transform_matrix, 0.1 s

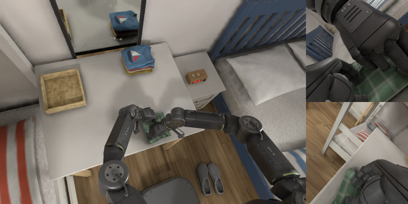R 486 55 815, -2 -8 -100, -1 100 -8, 25, tips 13 20 105, 20 58 105, 5 58 105, -9 34 55, -18 32 50. L 575 59 815, -2 -7 -100, -1 100 -7, 25, tips 12 -21 104, 20 -58 105, 6 -59 106, -8 -34 55, -18 -33 50. Base. Camera 339 274 1748, 32 -27 -91, -35 -93 15
right matrix: -1.000 -0.005 -0.017 0.486 -0.004 0.997 -0.081 0.055 0.017 -0.081 -0.997 0.815; gripper: 0.025; thumb: 0.013 0.020 0.105; index: 0.020 0.058 0.105; middle: 0.005 0.058 0.105; ring: -0.009 0.034 0.055; little: -0.018 0.032 0.050
left matrix: -1.000 -0.010 -0.017 0.575 -0.008 0.997 -0.073 0.059 0.018 -0.073 -0.997 0.815; gripper: 0.025; thumb: 0.012 -0.021 0.104; index: 0.020 -0.058 0.105; middle: 0.006 -0.059 0.106; ring: -0.008 -0.034 0.055; little: -0.018 -0.033 0.050
base: 0.000 0.000 0.000

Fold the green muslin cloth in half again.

right matrix: -1.000 -0.006 -0.018 0.486 -0.004 0.997 -0.081 0.051 0.018 -0.081 -0.997 0.813; gripper: 0.044; thumb: 0.013 0.009 0.105; index: 0.019 0.072 0.105; middle: 0.005 0.072 0.105; little: -0.017 0.033 0.049
left matrix: -1.000 -0.009 -0.018 0.575 -0.008 0.997 -0.076 0.056 0.019 -0.076 -0.997 0.813; gripper: 0.044; thumb: 0.013 -0.008 0.104; index: 0.020 -0.069 0.105; middle: 0.006 -0.070 0.106; ring: -0.008 -0.034 0.056; little: -0.017 -0.033 0.049
